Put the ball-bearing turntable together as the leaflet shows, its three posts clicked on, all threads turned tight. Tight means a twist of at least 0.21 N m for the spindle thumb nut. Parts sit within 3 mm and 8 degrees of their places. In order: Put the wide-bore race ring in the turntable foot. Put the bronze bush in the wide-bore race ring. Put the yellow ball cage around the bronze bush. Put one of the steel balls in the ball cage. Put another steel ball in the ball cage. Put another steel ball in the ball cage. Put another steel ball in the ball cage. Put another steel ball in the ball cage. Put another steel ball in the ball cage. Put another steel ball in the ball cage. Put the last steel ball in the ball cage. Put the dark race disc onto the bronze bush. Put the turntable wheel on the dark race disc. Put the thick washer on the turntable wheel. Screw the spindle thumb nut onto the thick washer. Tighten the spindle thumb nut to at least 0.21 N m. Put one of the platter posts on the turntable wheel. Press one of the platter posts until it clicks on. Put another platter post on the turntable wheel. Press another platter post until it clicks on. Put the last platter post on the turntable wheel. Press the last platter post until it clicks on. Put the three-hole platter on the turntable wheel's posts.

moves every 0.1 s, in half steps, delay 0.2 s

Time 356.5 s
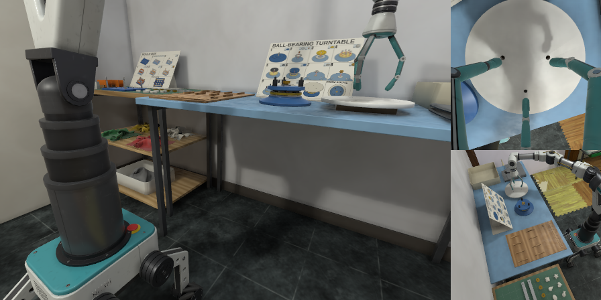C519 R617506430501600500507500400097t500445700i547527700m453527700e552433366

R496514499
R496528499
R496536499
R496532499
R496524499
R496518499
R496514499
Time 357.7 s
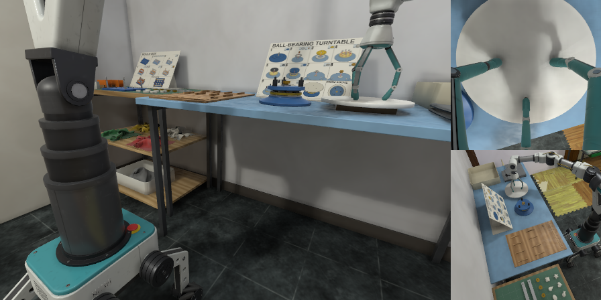C519 R617514430501600500507500400097t500445700i547527700m453528700e552436366

hold
hold
Rm498499500
Rt500503500i498499500m501498500
Rt500508500i493496500m507495500
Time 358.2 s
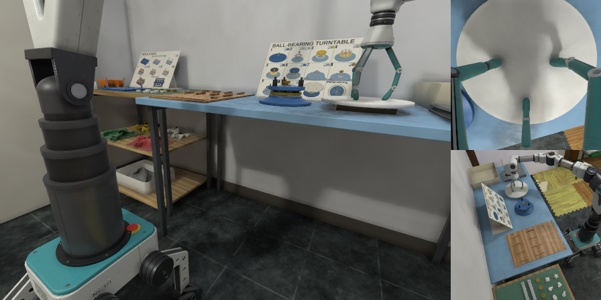C519 R617514430500600501507501400096t500445700i547527700m453528700e552437366

Rt500512500i490494500m510493500
Rt500512500i501500500m510494500
Rt500509499i486492499m514492499
Rt500519497i473485495m526485495
Rt500527495i462478492m537478492
hold
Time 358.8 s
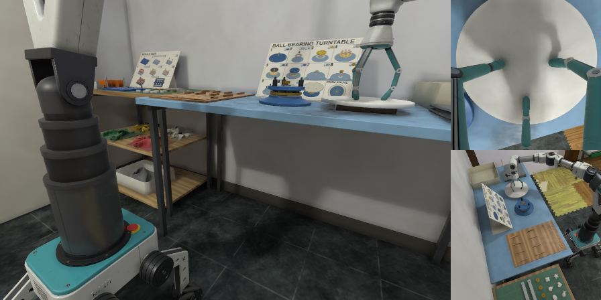C519 R617514430500600500507500400088t500452699i545526700m457526700e552437367

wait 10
R495500497
R495496497
R495492497
R495488497
R495478497
